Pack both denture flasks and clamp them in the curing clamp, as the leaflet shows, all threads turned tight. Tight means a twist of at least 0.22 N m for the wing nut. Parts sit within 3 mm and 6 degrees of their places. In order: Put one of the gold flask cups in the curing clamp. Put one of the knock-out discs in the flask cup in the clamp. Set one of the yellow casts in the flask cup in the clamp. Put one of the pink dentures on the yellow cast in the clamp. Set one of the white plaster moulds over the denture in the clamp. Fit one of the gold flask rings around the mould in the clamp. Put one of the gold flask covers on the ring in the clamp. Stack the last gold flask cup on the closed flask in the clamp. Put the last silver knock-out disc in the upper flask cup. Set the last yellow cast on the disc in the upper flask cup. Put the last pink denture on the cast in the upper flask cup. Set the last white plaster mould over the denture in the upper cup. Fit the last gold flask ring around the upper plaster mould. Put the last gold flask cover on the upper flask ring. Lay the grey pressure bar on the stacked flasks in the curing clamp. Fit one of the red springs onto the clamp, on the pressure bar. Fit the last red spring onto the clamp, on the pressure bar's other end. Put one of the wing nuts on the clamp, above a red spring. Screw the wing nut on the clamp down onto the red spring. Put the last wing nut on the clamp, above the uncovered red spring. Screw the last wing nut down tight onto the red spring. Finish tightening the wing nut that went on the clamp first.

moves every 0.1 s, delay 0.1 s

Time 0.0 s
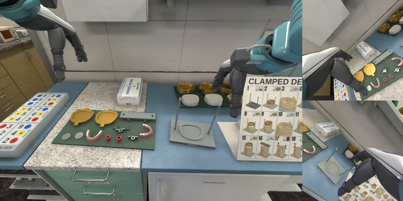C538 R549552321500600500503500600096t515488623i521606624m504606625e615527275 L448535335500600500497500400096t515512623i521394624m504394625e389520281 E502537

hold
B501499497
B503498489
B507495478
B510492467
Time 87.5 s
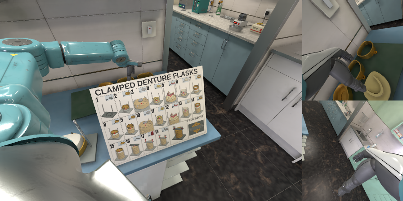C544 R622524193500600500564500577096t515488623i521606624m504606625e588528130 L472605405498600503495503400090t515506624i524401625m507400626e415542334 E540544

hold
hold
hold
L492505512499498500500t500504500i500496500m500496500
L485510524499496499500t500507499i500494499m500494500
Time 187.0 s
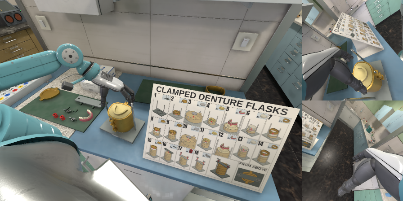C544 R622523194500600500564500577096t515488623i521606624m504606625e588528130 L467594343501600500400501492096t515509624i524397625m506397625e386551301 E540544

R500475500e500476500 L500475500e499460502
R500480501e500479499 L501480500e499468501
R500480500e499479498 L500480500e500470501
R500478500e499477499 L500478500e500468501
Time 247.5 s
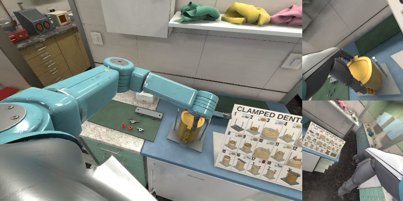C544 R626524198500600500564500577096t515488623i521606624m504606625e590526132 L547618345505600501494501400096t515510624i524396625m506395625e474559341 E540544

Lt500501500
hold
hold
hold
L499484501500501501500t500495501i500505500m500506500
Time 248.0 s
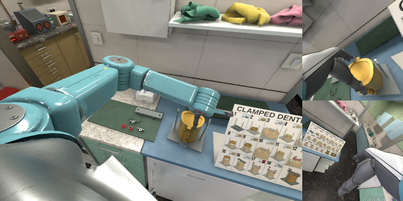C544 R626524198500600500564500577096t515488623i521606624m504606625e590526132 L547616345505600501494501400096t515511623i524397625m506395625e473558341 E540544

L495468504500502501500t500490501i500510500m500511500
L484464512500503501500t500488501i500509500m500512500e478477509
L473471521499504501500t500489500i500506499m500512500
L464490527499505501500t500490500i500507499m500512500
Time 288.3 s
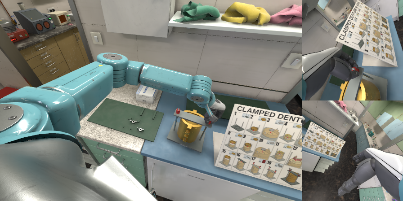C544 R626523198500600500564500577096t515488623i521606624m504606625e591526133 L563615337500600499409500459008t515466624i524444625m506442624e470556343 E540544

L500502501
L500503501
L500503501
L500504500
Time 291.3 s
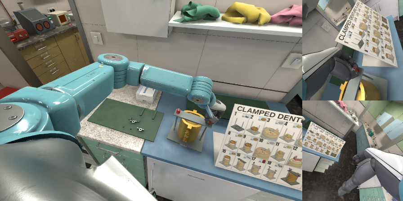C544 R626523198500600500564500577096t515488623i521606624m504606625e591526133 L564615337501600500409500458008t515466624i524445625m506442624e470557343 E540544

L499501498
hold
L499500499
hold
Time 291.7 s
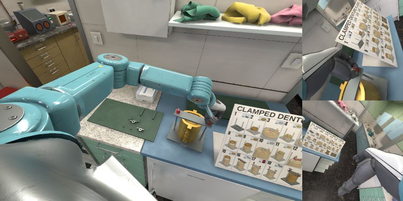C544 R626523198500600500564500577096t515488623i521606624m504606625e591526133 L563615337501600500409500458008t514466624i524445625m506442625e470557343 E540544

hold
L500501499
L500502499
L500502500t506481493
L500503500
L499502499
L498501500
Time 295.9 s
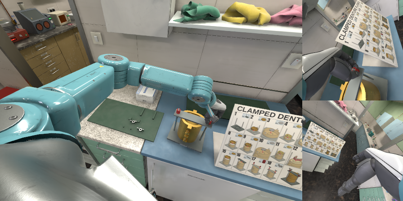C544 R626523198500600500564500577096t515488623i521606624m504606625e591526133 L564615337500600499409500458008t515467624i524445625m506443624e470557342 E540544

hold
L502502500
L503501499
L501500499
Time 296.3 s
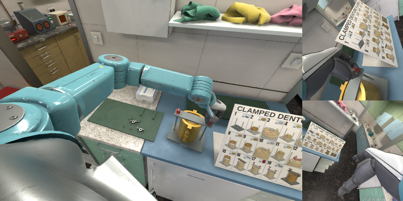C544 R626523198500600500564500577096t515488623i521606624m504606625e591526133 L564615337500600500409500458008t515467624i524446625m506443624e471557343 E540544

L500500500
L500501500
L500502500
hold
L501503500
L502502500t505479492
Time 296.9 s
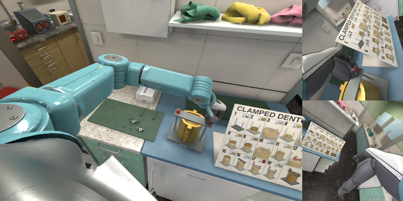C544 R626523198500600500564500577096t515488623i521606624m504606625e591526133 L564615337501600500409500458008t514466624i524446625m506442625e470557343 E540544

L501501498
L500501499
hold
hold
L500502499
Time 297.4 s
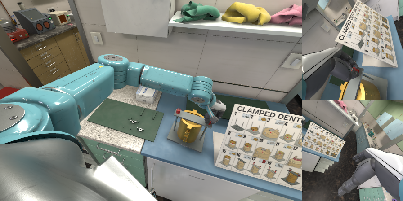C544 R626523198500600500564500577096t515488623i521606624m504606625e591526133 L564615337500600500409500458007t514466624i524446625m506442625e470557342 E540544

L500503500
L500502499
L500501498t506480493
L500501497
L500500498
L500499498
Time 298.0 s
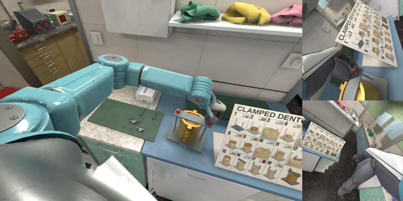C544 R626523198500600500564500577096t515488623i521606624m504606625e591526132 L564615337501600500409500458008t514466624i524445625m506441625e470557342 E540544

L500500499
L500501499
L500502499
hold
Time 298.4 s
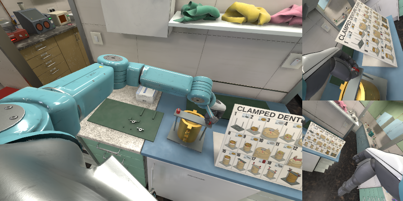C544 R626523198500600500564500577096t515488623i521606624m504606625e591526133 L564615337501600500409500458007t514466624i524445625m506441625e470557342 E540544

L500503499
hold
L498501498
L499501499
L500501500t506481493i497513494m500508497
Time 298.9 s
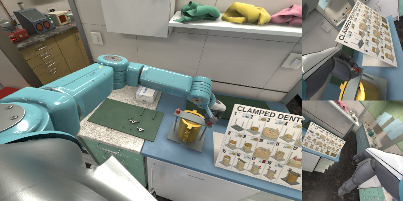C544 R626523198500600500564500577096t515488623i521606624m504606625e591526133 L563615337501600500409501458007t514465624i524445625m506441625e470558342 E540544

L500502500
hold
L500503499
hold
L498501499
L499501500
hold
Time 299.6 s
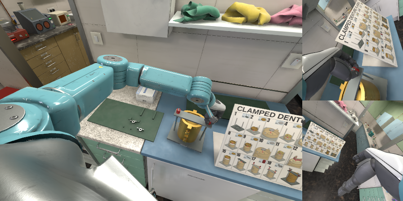C544 R626523198500600500564500577096t515488623i521606624m504606625e591526133 L563615337501600500409501458007t515466624i525445625m507441625e469558343 E540544

L500502499
L500503499
L500503500
L499503500
L498502500
L498501501
L498501502
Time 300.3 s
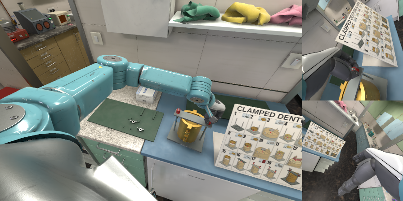C544 R626523198500600500564500577096t515488623i521606624m504606625e591526133 L563615337501600500409501459007t515466624i525445625m507441625e469558343 E540544

L498500502
L498500502
L499499503
hold
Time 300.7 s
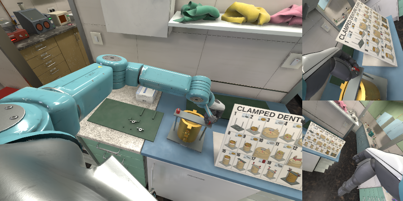C544 R626523198500600500564500577096t515488623i521606624m504606625e591526133 L563615337501600499409500459007t516465624i525445625m507442625e469558343 E540544

L500500502
L500501501
L500502501
hold
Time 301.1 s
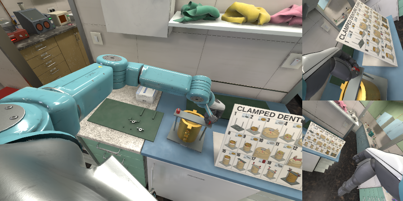C544 R626523198500600500564500577096t515488623i521606624m504606625e591526133 L563615338501600499409500459007t516466624i526445625m507442625e469558343 E540544

L500503502
hold
L500501502
L501500503
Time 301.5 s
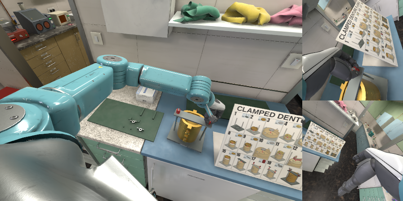C544 R626523198500600500564500577096t515488623i521606624m504606625e591526133 L563615338501600499409500459007t517466624i526445625m507442625e469558343 E540544

hold
L502500503
L501499502
L500500501
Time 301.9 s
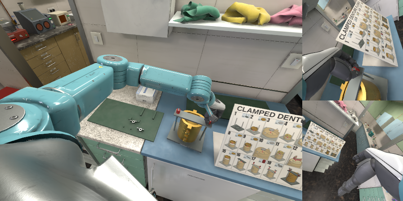C544 R626523198500600500564500577096t515488623i521606624m504606625e591526133 L564615338500600499409500459007t517466624i525445625m507443625e470558343 E540544

L500501501
hold
L500502501
hold
L501502502
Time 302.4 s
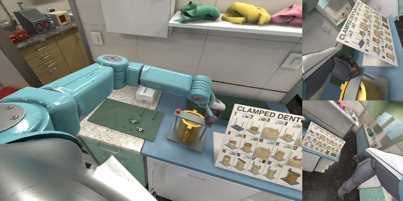C544 R626523198500600500564500577096t515488623i521606624m504606625e591526133 L563615338500600499409500459007t517466624i525445625m507443625e470558343 E540544

L502502502
hold
Li495513494m499504498
hold
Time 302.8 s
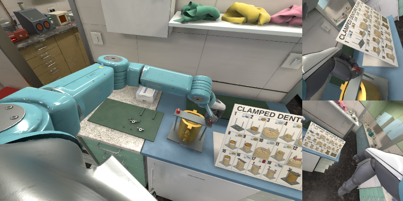C544 R626523198500600500564500577096t515488623i521606624m504606625e591526133 L564615338500600499409500459007t517467624i525445625m507443624e470558343 E540544

L501502502
L500500501
hold
hold
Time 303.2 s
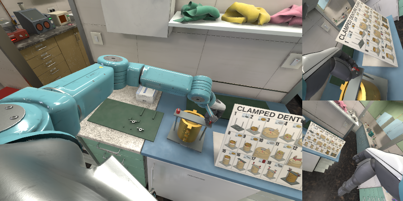C544 R626523198500600500564500577096t515488623i521606624m504606625e591526133 L564615338500600499409500459008t517467624i523444625m506443624e470558343 E540544

Lt502479493i498513495
L500500500
hold
hold
hold
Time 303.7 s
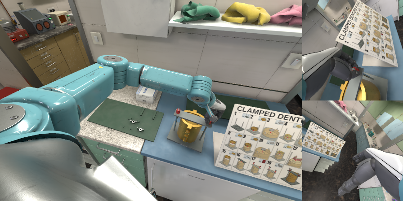C544 R626523198500600500564500577096t515488623i521606624m504606625e591526133 L564615338500600499409500458008t517466624i524444625m506443624e470558342 E540544

L500500500t501480492i496514494m500505497
hold
hold
hold
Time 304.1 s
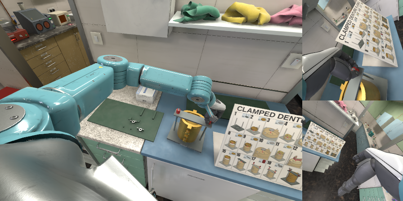C544 R626523198500600500564500577096t515488623i521606624m504606625e591526133 L563615337500600499409500458008t516466624i523444625m506442624e470558342 E540544

Lt502483494i498512495m500505498
L501501502t501493498i500505498m500502499
L501502503t500501500i500499500m500499500
L501502504t500501500
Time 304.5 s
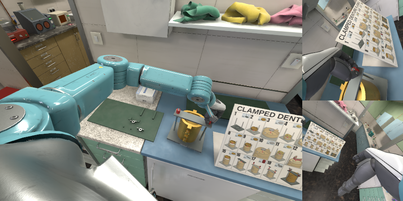C544 R626523198500600500564500577096t515488623i521606624m504606625e591526133 L564615338500600499409500459008t516466624i523444625m506442624e470558342 E540544

Lt500501500i499498500m500497500
Lt500501500i499498500m500497500
Lt499502499i500495500m500495500
Lt499508500i500488500m500490501
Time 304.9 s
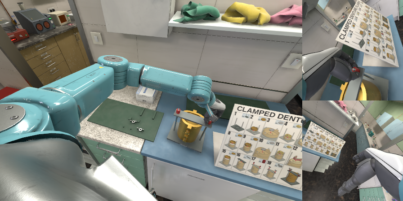C544 R626523198500600500564500577096t515488623i521606624m504606625e591526133 L564615338500600499409500458015t516470625i522441625m506440624e470558342 E540544

Lt499510499i501488500
Lt500506500i501492500m501494501
Lt500501500m501497500
hold
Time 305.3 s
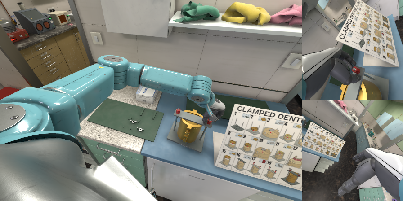C544 R626523198500600500564500577096t515488623i521606624m504606625e591526133 L564615338500600499409500458034t515479624i523429625m506430625e470558342 E540544

L500499499m500499500
L500491499
L500480500
L498466501500506500500
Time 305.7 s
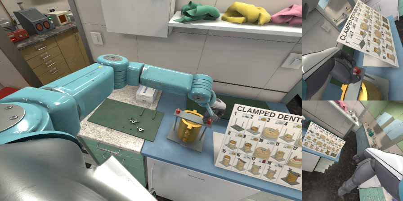C544 R626523198500600500564500577096t515488623i521606624m504606625e591526133 L564614338500600499409500458034t515478624i524428626m506429625e470557342 E540544

L494456502500514500500
L482457506500520500500
L468467510500523500500
L457486514500525500500
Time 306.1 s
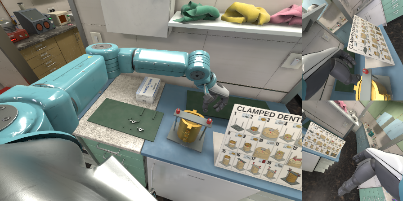C544 R626523198500600500564500577096t515488623i521606624m504606625e591526133 L558596340500600500402500479034t515478624i524428626m506429625e464549345 E540544

L453504515500526500500
L452517516499528500500
L452523515500529501500
L453524515500530501500
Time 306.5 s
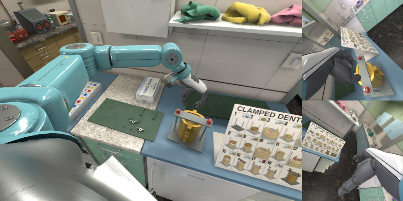C544 R626523198500600500564500577096t515488623i521606624m504606625e591526133 L539598346501600500402501518034t515478624i524428626m506429625e447549345 E540544

L453524515500530501500e480507495
L454523515500531500500e486506496
L454523515500531500500e492507497
L455523515500531500500e495507497
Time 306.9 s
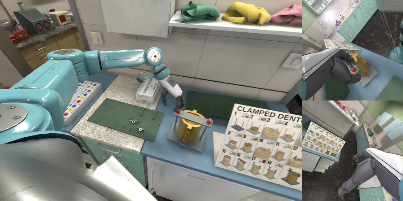C544 R626523198500600500564500577096t515488623i521606624m504606625e591526133 L519608352500600500419500558034t515478624i524428626m506429625e437553343 E540544

L454523514501531500500
L454523514501531500500
L454523515501530501500
L455525515500529501500
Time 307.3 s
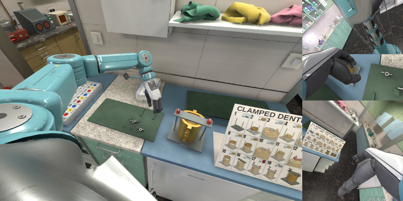C544 R626523198500600500564500577096t515488623i521606624m504606625e591526133 L500617359501600500451501587034t515478624i524428626m506429625e435556342 E540544

L455527514500529501500
L458531513501528501500
L462536512501526501500
L471540509501523501500e515512500
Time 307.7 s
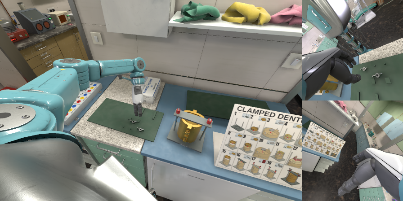C544 R626523198500600500564500577096t515488623i521606624m504606625e591526133 L483627364501600499485501599034t515478624i524428626m506429625e437560341 E540544

L480540507501520501500e518513499
L490533504501514500500e517513499
L496523502501508500500
L499512501
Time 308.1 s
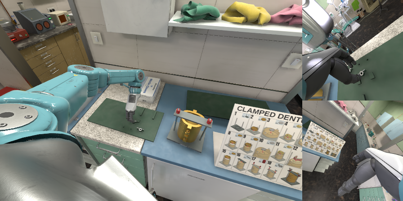C544 R626523198500600500564500577096t515488623i521606624m504606625e591526133 L474644367501600499514501599034t515478624i524428626m506429625e444565341 E540544

L500505500501501501500
hold
hold
hold
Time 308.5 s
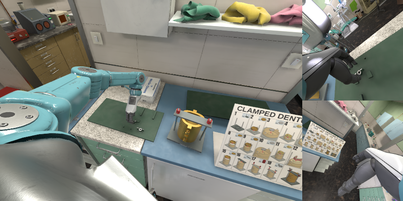C544 R626523198500600500564500577096t515488623i521606624m504606625e591526133 L474646367500600500516500599034t515478624i524428626m506429625e446567341 E540544

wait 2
L501509499500502500500
L502518498500504500500
L502520498
L501516499
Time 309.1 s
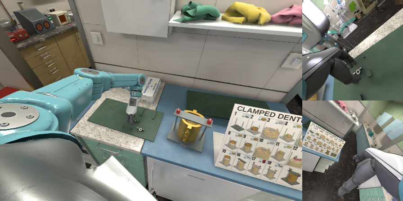C544 R626523198500600500564500577096t515488623i521606624m504606625e591526133 L474649367500600500518500598034t515478624i524428626m506429625e448569340 E540544

L500509500
hold
hold
Lt500497500i500503500m500503500
Lt500495500i500505500m500505500
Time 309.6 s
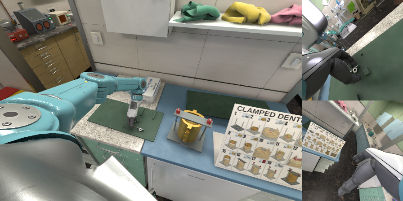C544 R626523198500600500564500577096t515488623i521606624m504606625e591526133 L475654366500600500519500598034t515478624i524428626m506429625e451571339 E540544

Li500505500m500505500
Lt500496500i500506500m500505500
Lt500496500i500506500m500505500
Lt500496500i500506500m500505500
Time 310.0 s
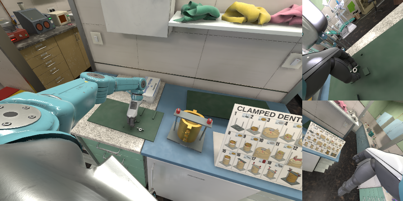C544 R626523198500600500564500577096t515488623i521606624m504606625e591526133 L475654366500600500519500598024t515473624i524434626m506434625e451571339 E540544

Lt500496500i500506500m500505500
Lt500496500i500506500m500505500
Lt500496500i500506500m500505500
Lt499500500i500502500m500505500
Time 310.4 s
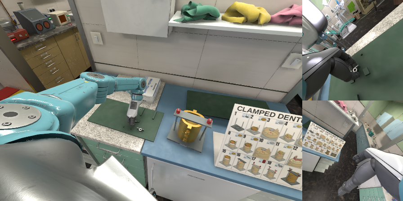C544 R626523198500600500564500577096t515488623i521606624m504606625e591526133 L475654366500600500519500598013t515469624i524441626m506441625e451571339 E540544

Lt500496499i500503499m500501499
Lt501489497i499506498m500503498
Lt502481494i498508497m500506497
Lt502480493i498509496m499508496
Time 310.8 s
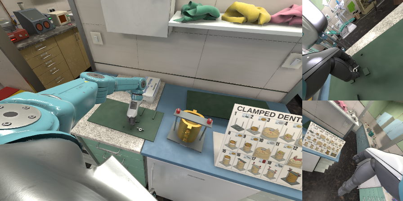C544 R626523198500600500564500577096t515488623i521606624m504606625e591526133 L475654366500600500519500598010t515468625i524443626m506442625e451571339 E540544

Li498510496m499509496
Lm499510495
hold
hold
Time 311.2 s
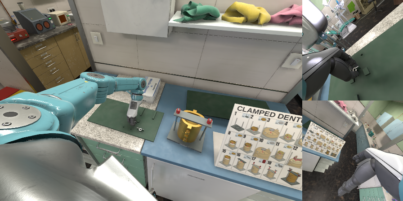C544 R626523198500600500564500577096t515488623i521606624m504606625e591526133 L475654366500600500519500598007t514465624i524444625m506442625e451571339 E540544

L500491500500499500500
L501480500500497500500
L503466499500490500500
L507456498500483500500
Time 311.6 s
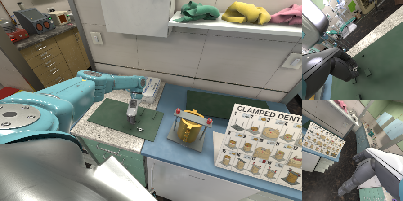C544 R626523198500600500564500577096t515488623i521606624m504606625e591526133 L475650366500600500517500598007t514465624i524444625m506443625e448569340 E540544

L514452495499477500500t504483495e473476502
L522453493499473500500
L531458490499471500500
L537464488500470499500
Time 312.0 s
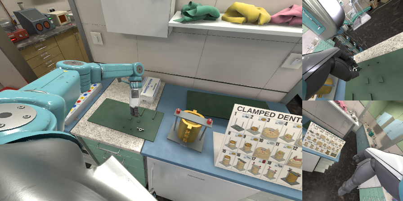C544 R626523198500600500564500577096t515488623i521606624m504606625e591526133 L481631364500600500486500599007t515466624i524444625m506443625e437560341 E540544

L542471487500469499500
L544477486499468500500
L545480486499468500500
L544482486500469500500e498493501
